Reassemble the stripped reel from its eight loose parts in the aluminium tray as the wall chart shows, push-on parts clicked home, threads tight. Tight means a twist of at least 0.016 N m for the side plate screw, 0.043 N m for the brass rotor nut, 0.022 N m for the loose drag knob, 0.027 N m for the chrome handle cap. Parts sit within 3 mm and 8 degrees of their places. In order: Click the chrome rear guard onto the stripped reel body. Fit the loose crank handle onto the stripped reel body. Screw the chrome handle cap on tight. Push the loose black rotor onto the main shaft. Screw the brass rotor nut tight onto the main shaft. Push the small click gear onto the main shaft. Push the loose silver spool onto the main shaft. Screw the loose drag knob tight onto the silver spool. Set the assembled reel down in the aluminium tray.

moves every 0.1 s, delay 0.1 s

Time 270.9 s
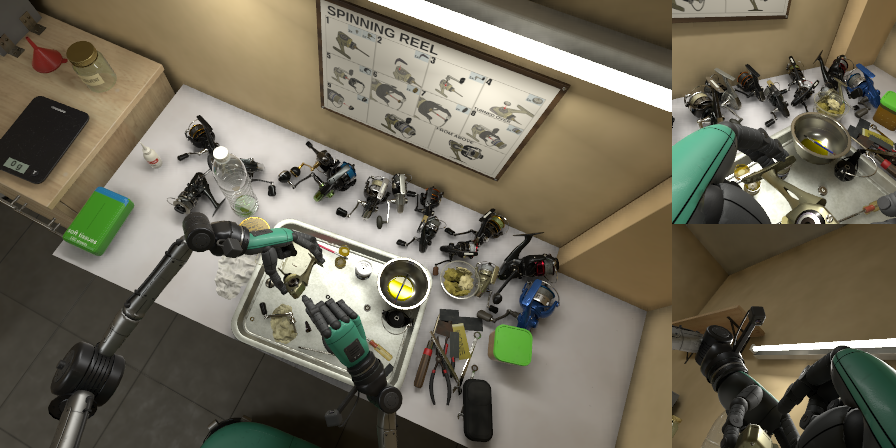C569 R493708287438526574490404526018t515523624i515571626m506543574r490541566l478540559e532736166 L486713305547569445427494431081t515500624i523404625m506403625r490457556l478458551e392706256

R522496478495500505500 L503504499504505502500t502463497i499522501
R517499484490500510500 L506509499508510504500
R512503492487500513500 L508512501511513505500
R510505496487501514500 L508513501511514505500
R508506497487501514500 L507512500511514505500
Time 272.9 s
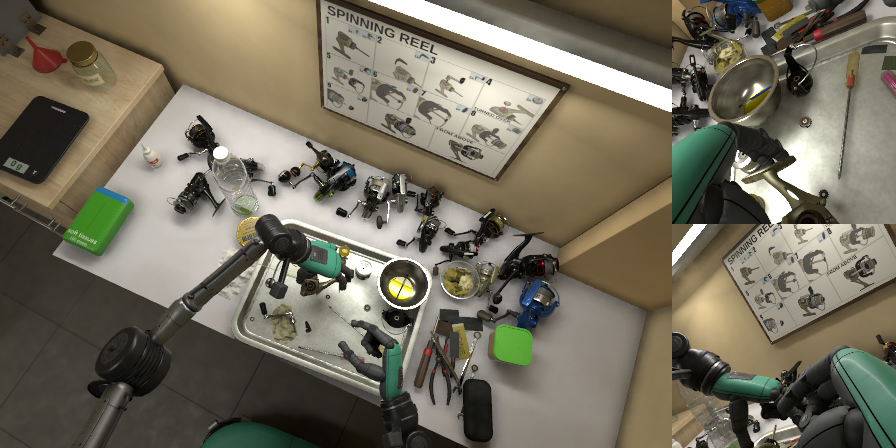C569 R514717274420519557552474581018t515523624i515571626m506543574r490541566l478540559e564713147 L496740307487599493401488509081t515500624i524404626m506403625r490457556l478458551e416697261

R508506497486501513500e521471503 L500518500
R508506496487501512500e518473503 L500518500
R506504498491500508500e511483502 L500513500
Re505493501 L500509500
L500506500
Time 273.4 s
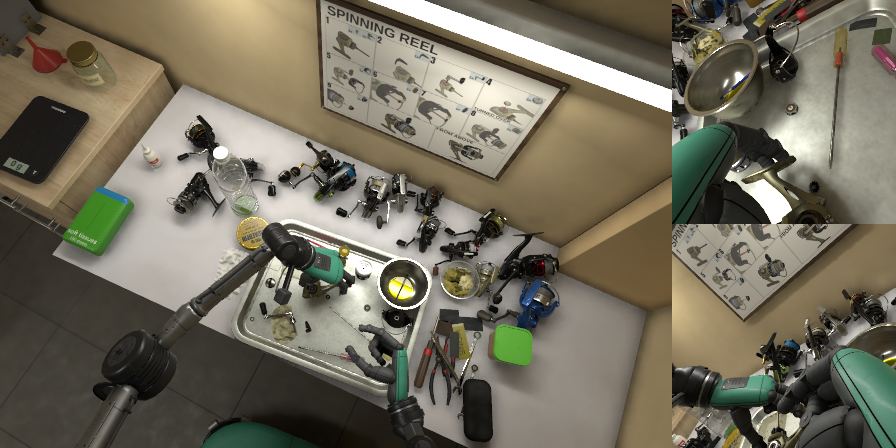C569 R518719273417514555555499584018t515523624i515571626m506543574r490541566l478540559e571704148 L496748307487599493401488510081t515500624i524404626m506403625r490457556l478458551e417699260

R500500499500500500500 L500506499
hold
hold
L500499500
hold
hold
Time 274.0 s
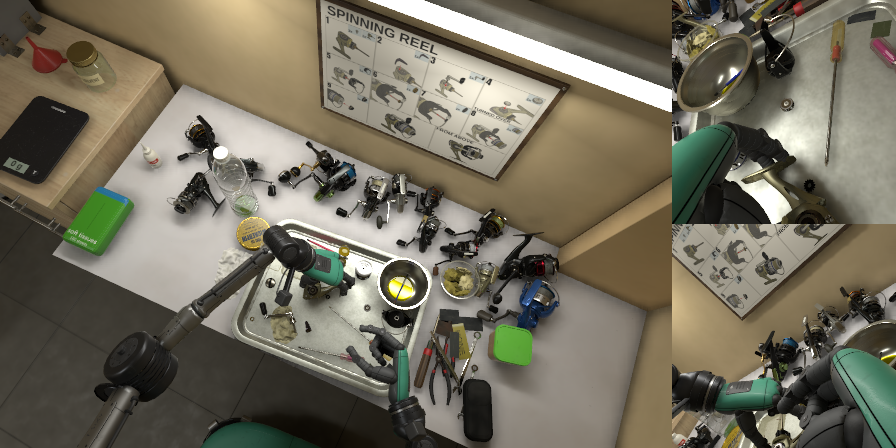C569 R518719273417514554555499584018t515523624i515571626m506543574r490541566l478540559e571704148 L496750307487599493401488509081t515500624i524404626m506403625r490457556l478458551e418700260

hold
L500500500t501472499i499517501m500513499
Lt500490501i500506501m500504500
Lt500501500i500499500m500499500
Lt500501500i500499500m500499500
Lt500501500i500498500m500498500
Lt500501500i500498500m500498500
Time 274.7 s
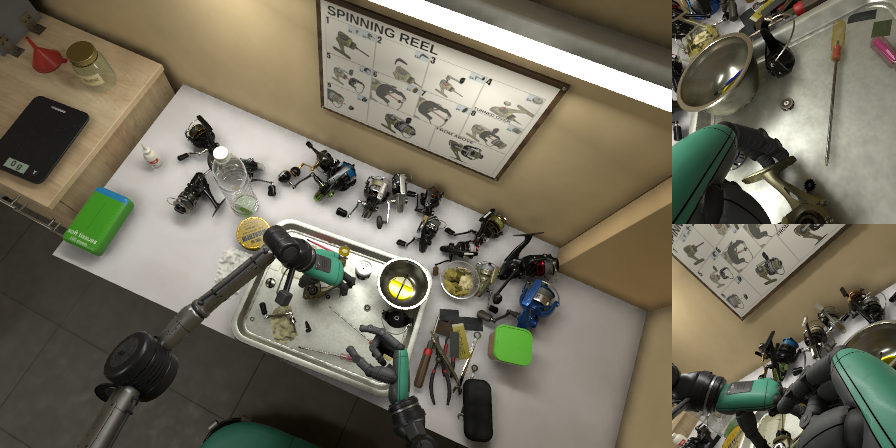C569 R518719273417514554555499584018t515523624i515571626m506543574r490541566l478540559e571704148 L496750307487599493401488509086t515503624i524402625m506401625r490457556l478458551e418700260

Lt500506500i500495500m500494500r500501501l500501501
Lt500506500m500495500r500501502l501503503
Lm500498500r500502506l500501504
Lm500501500r500501504l500501503
Lr500503504l500500506
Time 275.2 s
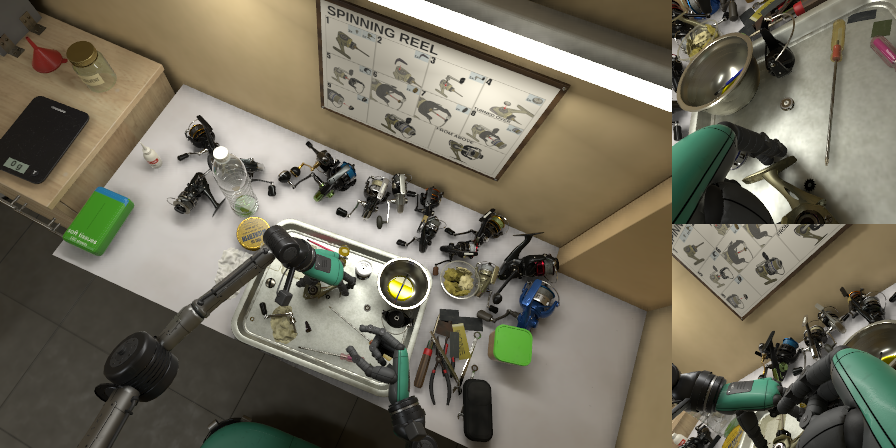C569 R518719273417514554555499584018t515523624i515571626m506543574r490541566l478540559e571704148 L496750307487599494401488509096t515509624i524397625m506396625r490459560l478460554e418700260

Lr500501505l501501504
Ll501500504
Lr500499503
L500497500
L500485500r500500501
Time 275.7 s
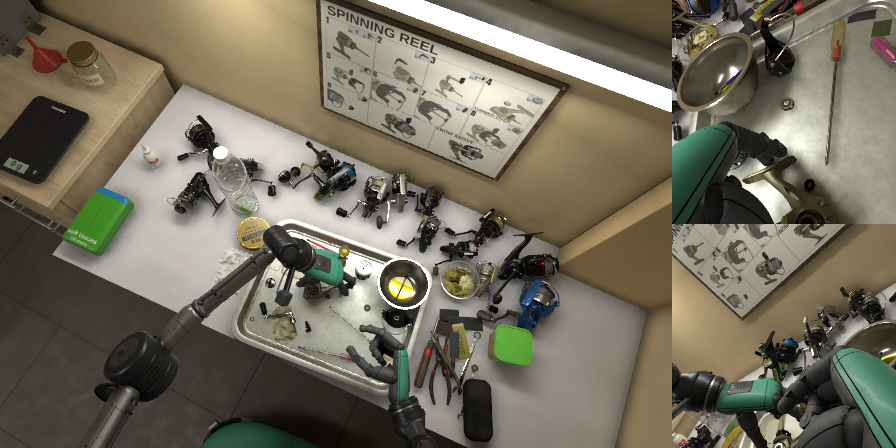C569 R518719273417514554555499584018t515523624i515571626m506543574r490541566l478540559e571704148 L496750307487599493401488509096t515509624i524397625m506397625r490460565l479461559e418700260

L500471500e494489506
L499462499
L499464499500501500500
L500477500
L501490500
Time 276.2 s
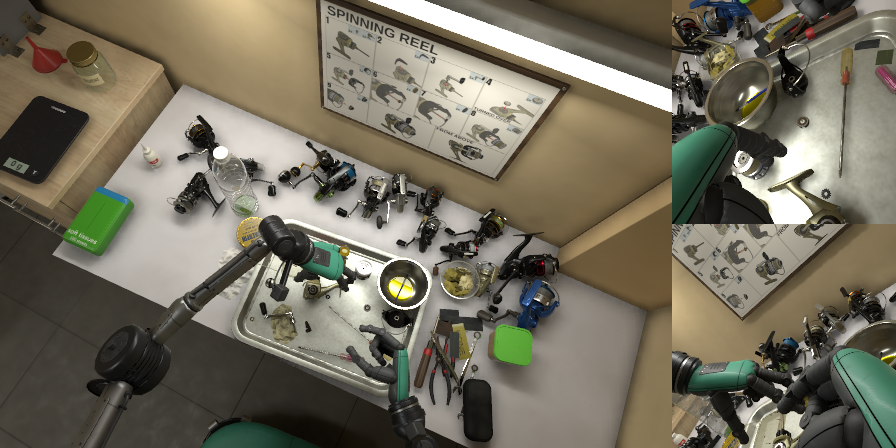C569 R518719273417514554555499584018t515523624i515571626m506543574r490541566l478540559e571704148 L496735307487599494401488510096t515509624i524397625m506397625r490460566l479461559e416695262

hold
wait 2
Lm500501500
Lt500501500i497499500m499515499
Lt500502499i494498499m499545484
Lt501503499i493497498m499552464
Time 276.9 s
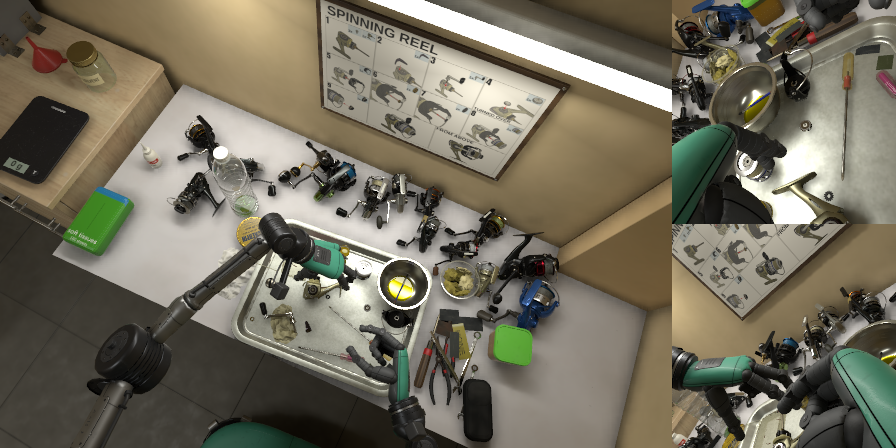C569 R518719273417514554555499584018t515523624i515571626m506543574r490541566l478540559e571704148 L496735307487599494401488510088t515510624i521397625m505417623r490460566l479461559e416694262

Lt500502499i494497498m501540454
Lt500501500i497498499m501516466
hold
Lm500501495
hold
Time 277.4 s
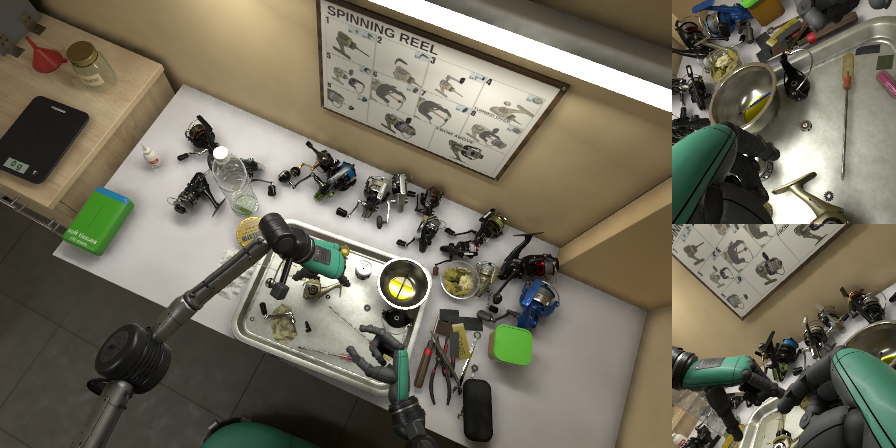C569 R518719273417514554555499584018t515523624i515571626m506543574r490541566l478540559e571704148 L496735307487599494401488510072t515512623i515395624m506456575r490460566l479461559e416694262

Rt500499500i500502500
Rt500492502i500510502
Rt500479502i500522501
Rt500471500i500528499
Rt500473497i500524497
hold
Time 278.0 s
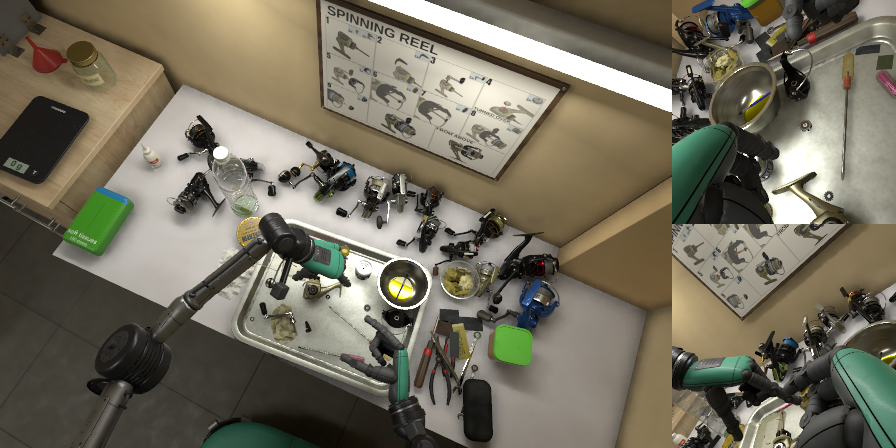C569 R518719273417514554555499584062t515495625i515600625m506543574r490541566l478540559e571704148 L496735307487599494401488510072t515512623i515395624m506456575r490460566l479461559e416694262

hold
hold
hold
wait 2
Rt500510502i500494501 L498499496499505498500t500495501i500505501
Rt500516501i500489501 L496499493499510497500t500489501i500511501
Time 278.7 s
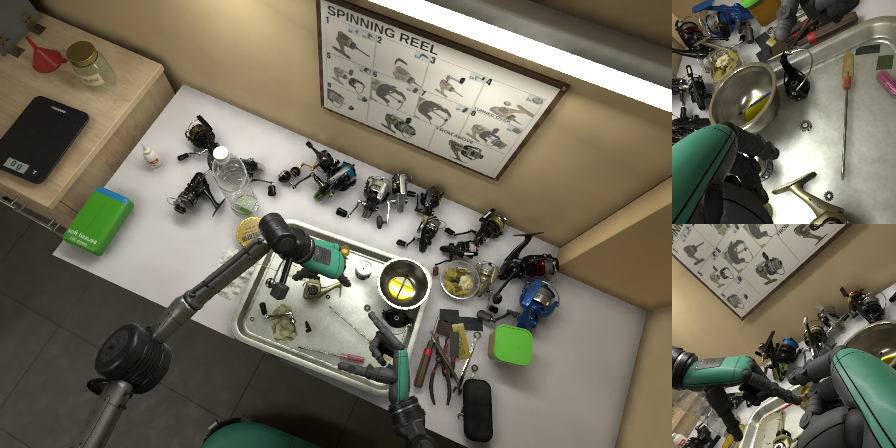C569 R518719273417514554555499584070t515488623i515603625m506543574r490541566l478540559e571704148 L496735307487599494401488511071t515512623i515395624m506456575r490460566l479461559e416695262

Rt500515499i500489500 L495499491498513496500t500488501i500512501
Rt500511495 L496499491498514497500t500487500i500509499
Rt500509488i500493490 L496500491498514497500t500487500i500509499
Rt501511484i501489483 L496499490498514496500t500487500i500512500
Rt501509487i501489484 L496499490497513496500t500487500i500513500
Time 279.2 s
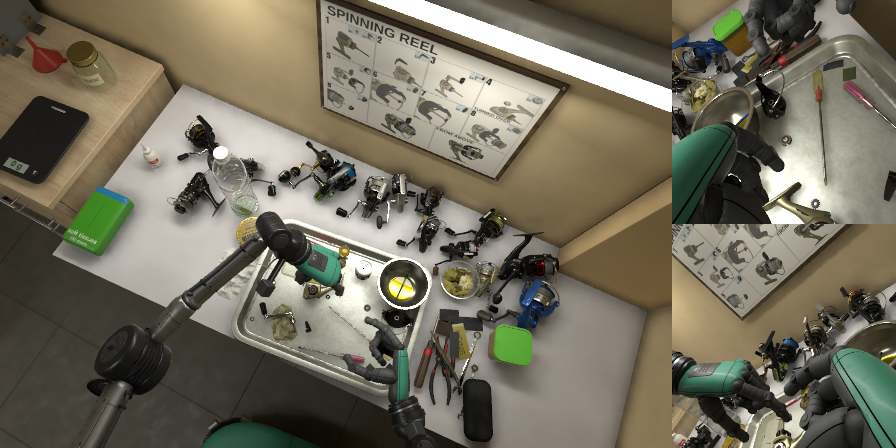C569 R518719273417514554555499584039t515510616i515585621m506543574r490541566l478540559e571704148 L494735303492599493406494533043t515493624i515413625m506456575r490460566l479461559e416696262

Rt501511493i501490491 L496499491497513496500t500488500i500513500
Rt501510498i501489498 L496499491498514497500t500490500i500512500
Rt501512499i501489499 L496499491498514497500t500492500i500511500
Ri501495500 L496498491498513497500t500492500i500511500
Rt500504500i500497500 L496499491498513497500t500491500i499505500
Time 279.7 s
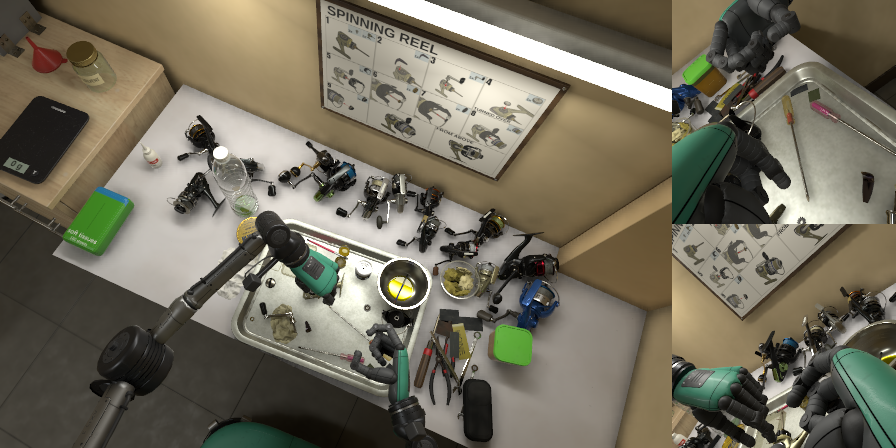C569 R518719273417514554555499584014t517527606i517568608m506543574r490541566l478540559e571704148 L492734298496599490416502554017t515477624i516432625m506457575r490460566l479461559e417696262

Rt500497499i501495498m500500499r500500499 L496499491498514496500t500497500i500504500
Rt500494500i500498500m500500501r500499500 L496499491497514496500t500496500
Rt500501500i500498500m500500501 L496499491497513497500t500497499i500505499m500500499
L496499491498513497500t501486496i502515495m500500497r500500498l500500498e503494502
L496499491498514497500t500498499i500503499m500500499r499500500l500501500e501491503
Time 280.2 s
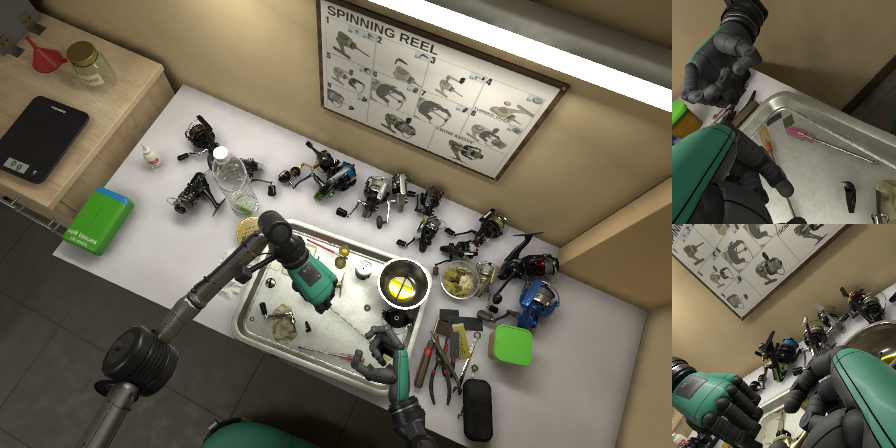C569 R518719273417514554555499584012t517527606i518565608m506543574r490540566l478540559e571704148 L491734293500599487431509572006t515469624i516439625m506457574r490460566l479461559e419695262

Rt501505498i501494498m500500499r500501499l501500500 L496499491498514497500t501491498i501507498m500500499r500500498l500500499e502490503
Rt501511495i502488494m500500497r500500497l501500498 L496499491498513496500t499506502i498491503m500500502r500500501l500500501e502492503
Rt501500500i500501500m500501500r500501500l501499501 L496498491498513496500e503492502
Rt500497502r500500501 L496499491498513497500e504491502
L497499491498514497500t500503501e506492502
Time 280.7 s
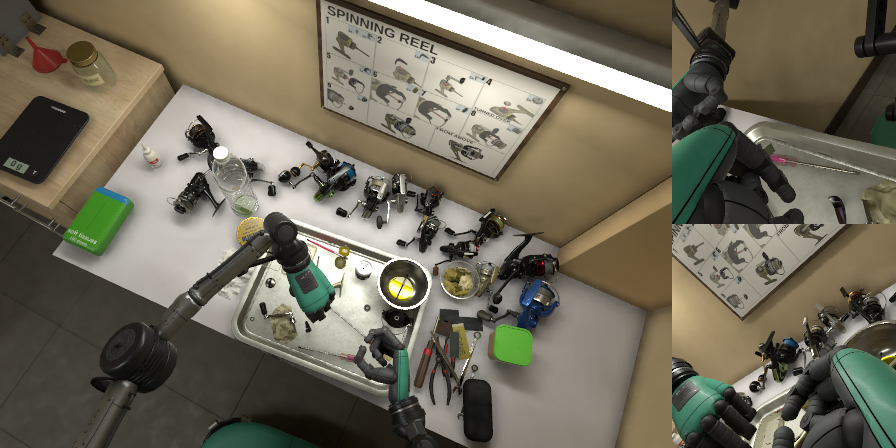C569 R518719273417514554555499584002t518534604i519559605m506543573r490540565l479539559e571704148 L489733289503599483451516586004t515467624i516440625m506456574r490460566l478461559e420690263

Rm500500501 L497500492498514496500i500499500e506492501
L497502493498513497500e507495500
L498504494498508498500e505499499
L499507495e501504499
L499509497e498505498
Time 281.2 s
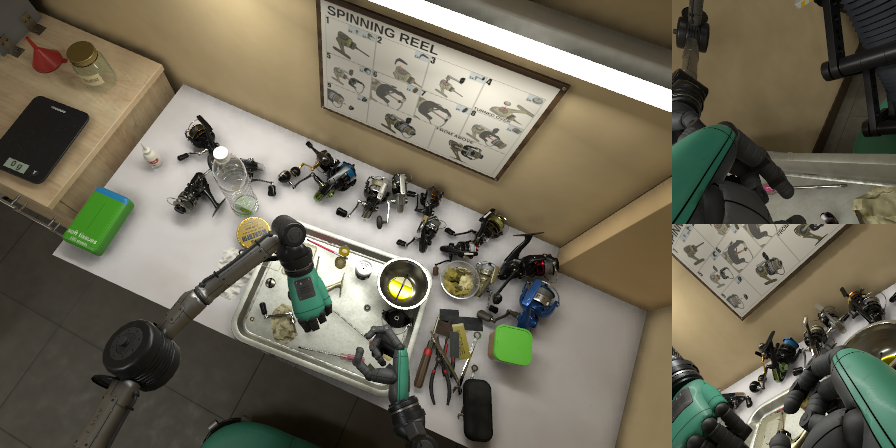C569 R518720273417514554555500584008t518530606i518564607m506544575r490540566l479539560e571704148 L488735285504598479469521593006t515469625i516439625m506456575r490460566l478461559e422689263

L499510497
L500511497
L501511497
L501511497
L500510498
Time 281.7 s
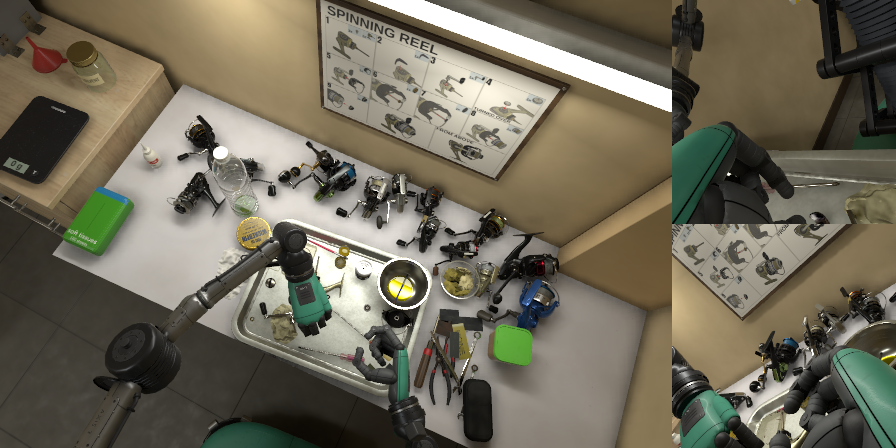C569 R518719273417514554555499584008t518530606i518564607m506544575r490540566l479539560e571704148 L488740283504598479469521593006t515469625i516439625m506456575r490460566l478461559e422691262

L500506499
hold
hold
hold
L498503499502499497500
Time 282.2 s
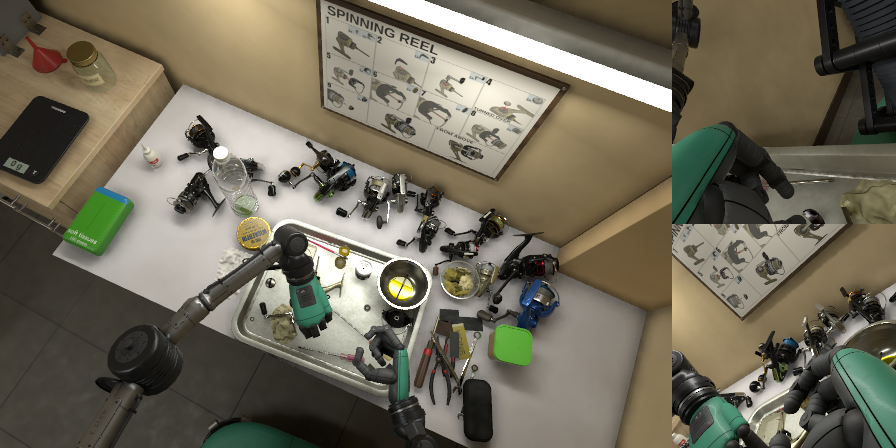C569 R518719273417514554555499584008t518530606i518564607m506544575r490540566l479539560e571704148 L488742283504598479469521593006t515469625i516439625m506456575r490460566l478461559e422692262

L497505499503499494500
L495507499503498492500
L496506499503498492500
L498508498
L500508498
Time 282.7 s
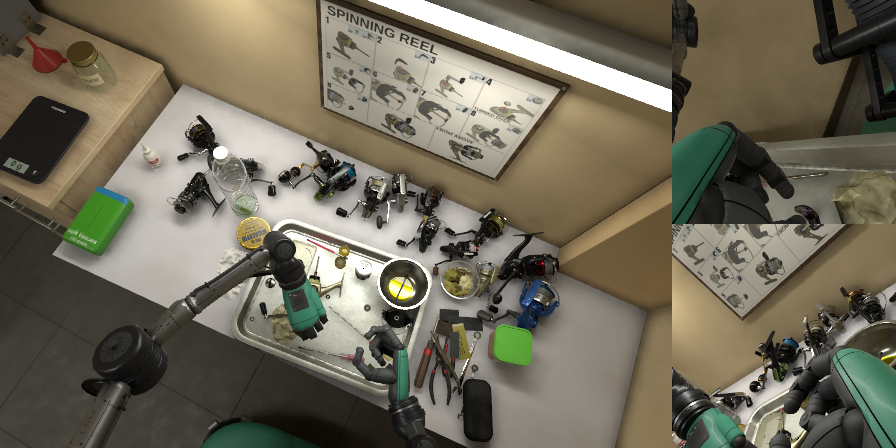C569 R518719273417514554555499584008t518530606i518564607m506544575r490540566l479539560e571704148 L486745283515598484469520593006t515469625i516439625m506456575r490460566l478461559e413697262

L502509498
L502508499
L501505499
hold
hold
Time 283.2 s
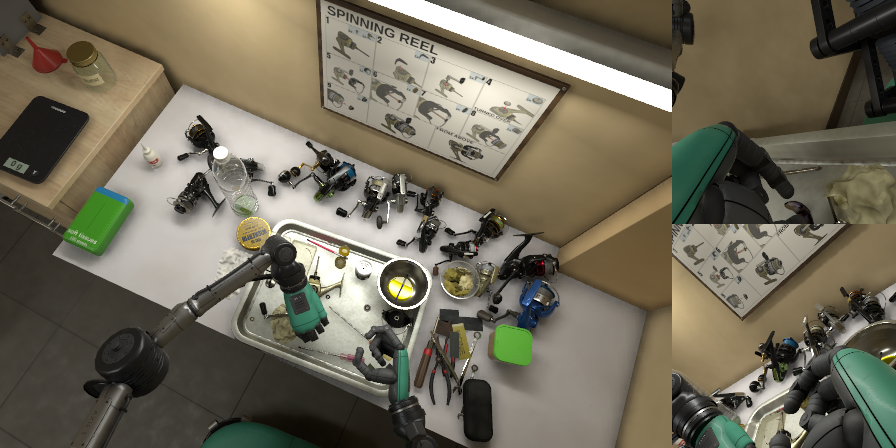C569 R518719273417514554555499584008t518530606i518564607m506544575r490540566l479539560e571704148 L487749282515598484469520593006t515469625i516439625m506456575r490460566l478461559e414698261

hold
Lt500496500i500502500
Lt500494500i500504500
Lt500494500i500504500
Lt500494500i500505500
Lt500495500i501505500
Lt500495500i501505500
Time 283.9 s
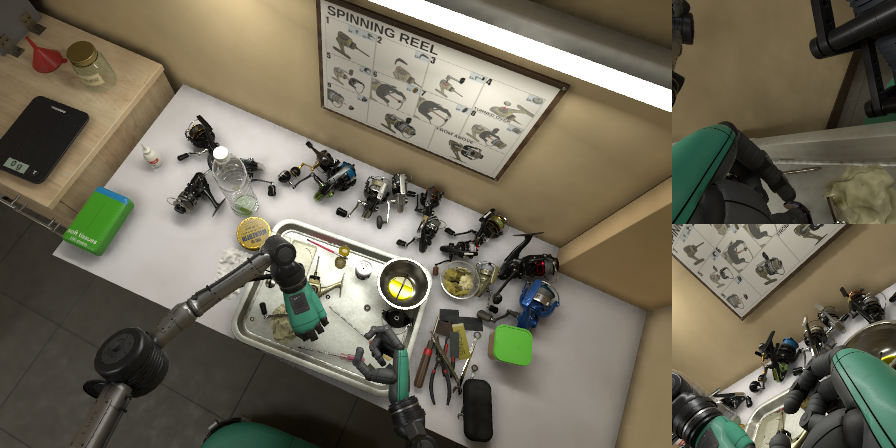C569 R518719273417514554555499584008t518530606i518564607m506544575r490540566l479539560e571704148 L487749282515598484469520593000t515462625i516443626m506457575r490460566l478461559e414698261

Lt500496500i501505500
Lt500495498i500504498m500500499
Lt501491496i501508496m500500497r500500497l501500498
Lt501489496i501510496
Li502510496m500500497r500500497l501500497
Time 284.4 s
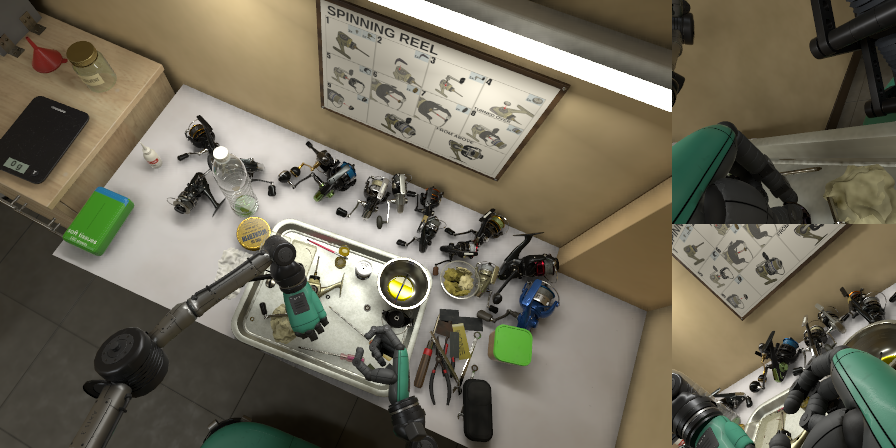C569 R518719273417514554555499584008t518530606i518564607m506544575r490540566l479539560e571704148 L487749282515598484469520593000t515459624i516446625m506456573r490460564l479461558e414698261

Lm500500497r500500497l501500497
L500499500m500500497r500500497
L500494500m500500497r500500497l500500498
L500488500m500500497r500500497l500500498
L500485500
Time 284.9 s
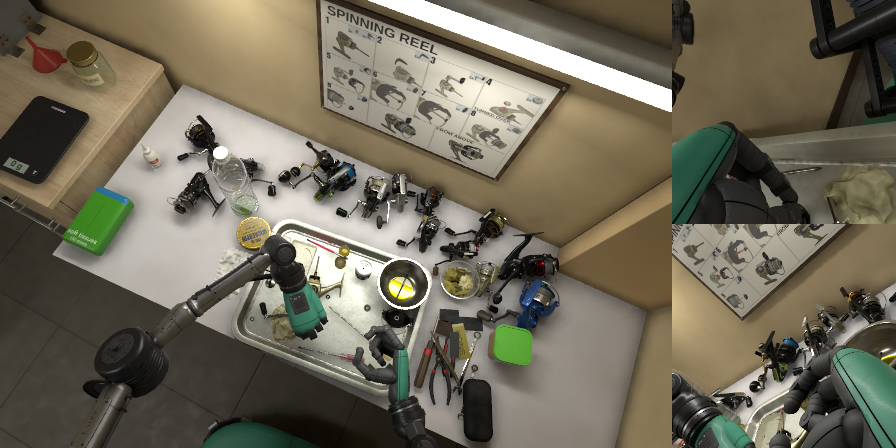C569 R518719273417514554555499584008t518530606i518564607m506544575r490540566l479539560e571704148 L487747282515598484469520593000t515459624i517446625m506456568r490460560l479461555e414697262

L500485499t502490497m500500497r500499498l500499498
L500485499
L500486500m500500497r500499498l500499498
L500491500
hold
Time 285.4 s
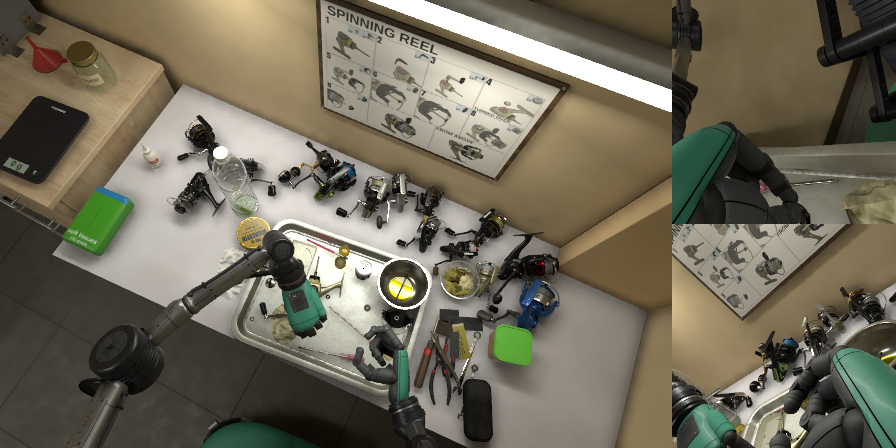C569 R518719273417514554555499584008t518530606i518564607m506544575r490540566l479539560e571704148 L487740282515598484469520593000t515459625i517446625m506456564r491459557l479460552e413696262

Lt502490496m500499499r499498499l500499499
hold
hold
L500494502499494499500
L501488504497488499500
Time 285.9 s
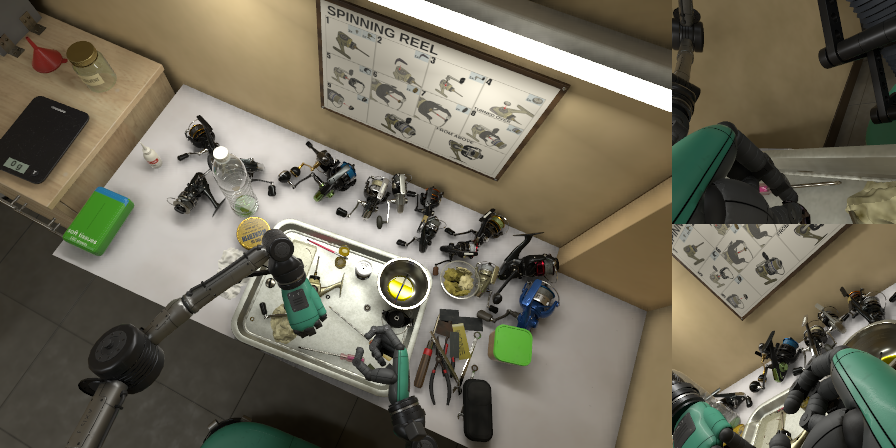C569 R518719273417514554555499584008t518530606i518564607m506544575r490540566l479539560e571704148 L487740282515598484469520593000t515458624i517446625m506455563r490458556l478458551e412696262

L501485505496485499500e484499502
R498500501 L501486504496485499500
R491501505 L501486504496485499500
R484502510500500501500e500502517 L501487504495485498500
R480503513501500501500e499504521 L501486504495485498500
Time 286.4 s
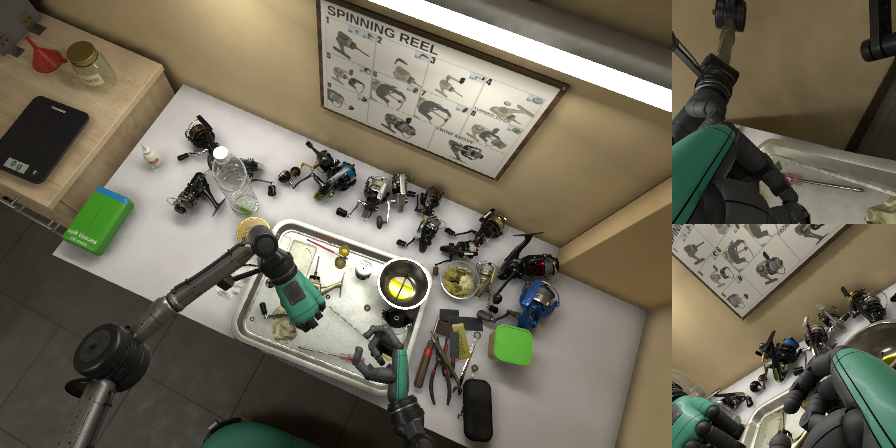C569 R516720274417514554555499584008t518530606i518564607m506544575r490540566l479539560e571705151 L488733284520596482447526580000t515458624i517446625m506455563r490458556l478458551e404696263

R479503514e497506522 L500486505496485499500
R479504514 L500487504496485499500
R479503514500500501500 L501486504496486499500
R479504513 L501486504496486499500
R479504513 L501486504496485499500
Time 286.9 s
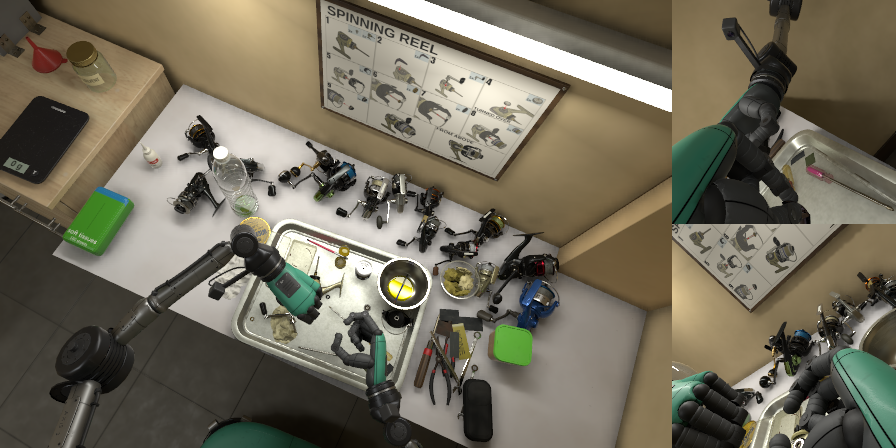C569 R505722282417512554555500584008t518530606i518564607m506544575r490540566l479539560e568709162 L489726286527595482429532562000t515458624i517446625m506455563r490458556l478458551e396697262

R480503513501500501500 L501486504496485498500
R481503513 L501486504496485498500
R487502508 L501486504496485499500
L501487504496486499500
L501492502497491499500
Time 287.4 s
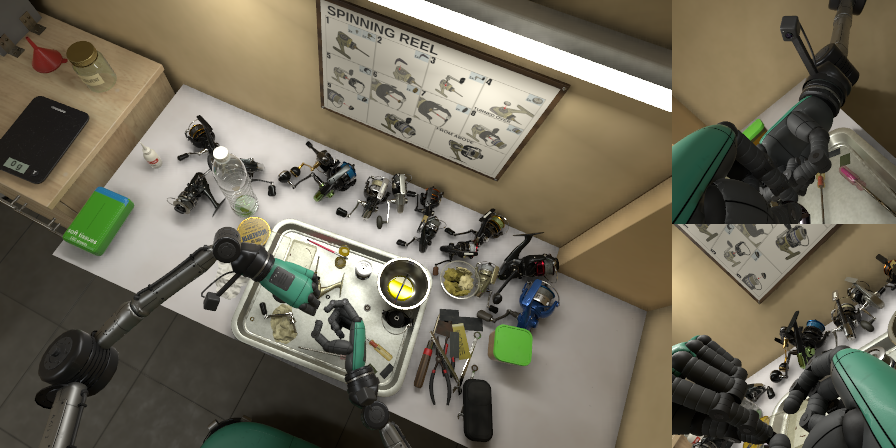C569 R497723287417510555555500584008t518530606i518564607m506544575r490540566l479539560e564712169 L490719288533593483416537539000t515458624i517446625m506455563r490458556l478458551e389698260

hold
L500499500
Lt503490497r500499500
hold
R498499501
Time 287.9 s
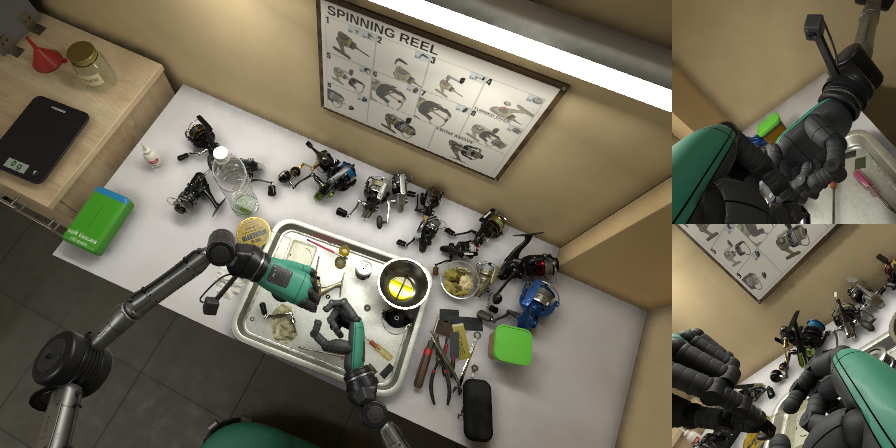C569 R497723287417510555555500584008t518530606i518564607m506544575r490540566l479539560e565712169 L490718289535592483414539534000t515459624i517446625m506455563r490457556l478458551e388698260

R496498504501499500500
R494498506502499500500
R493499506
R494500504
R494500504
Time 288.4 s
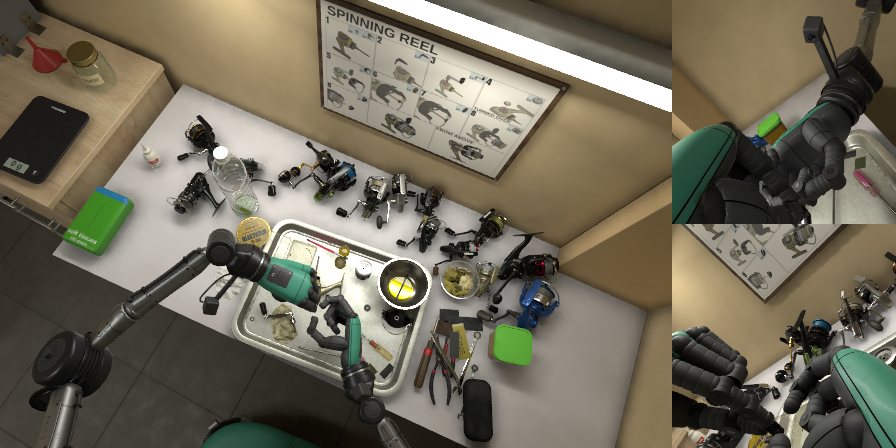C569 R495723290416510554554498584008t518530606i518564607m506544575r490540566l479539560e563714171 L490718289535592483414539534000t516459624i517446625m506455563r490457556l478458551e388698260

R495500503
hold
R499500500
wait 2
Rt500505500i500496501
hold
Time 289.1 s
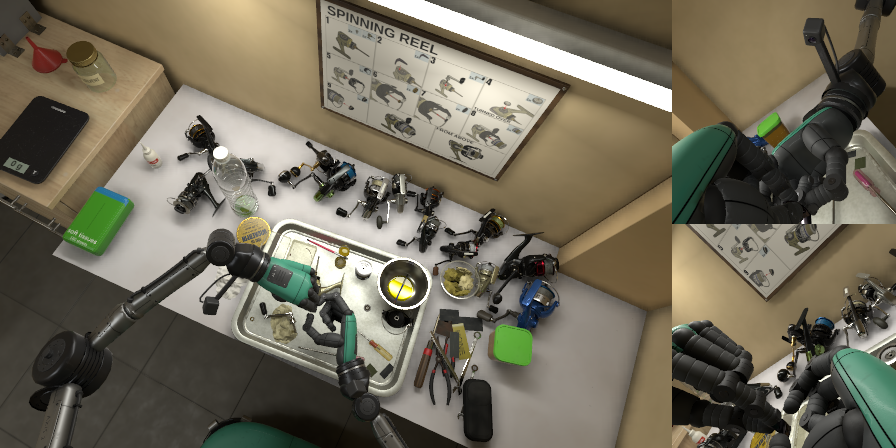C569 R493723290416510554554498584008t518530606i518564607m506544575r490540566l479539560e562714173 L490718289535592483414539534000t516459624i517446625m506455563r490457556l478458551e388698260

Ri501495500
Ri501494500
Rt500501500i501495500
Rt500501500i500495500
Rt500499499i500499499l500500499
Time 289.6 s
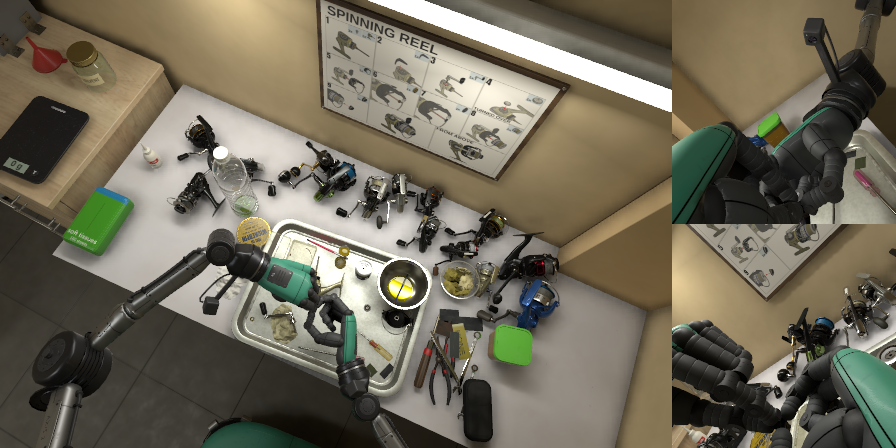C569 R493723290416510554554498584001t517535607i519557609m506544575r490540566l479539560e562714173 L490718289535592483414539534000t516459624i517446625m506455563r490457556l478458551e388698260

Rt500502498i500497497m500500497r500500498l500501498
Rr500500497l500500497
Rt501504498i501496498m500500497r500500497
Rt501505498i501495498m500500497r500500497l501500497
Rm500500497r500500497
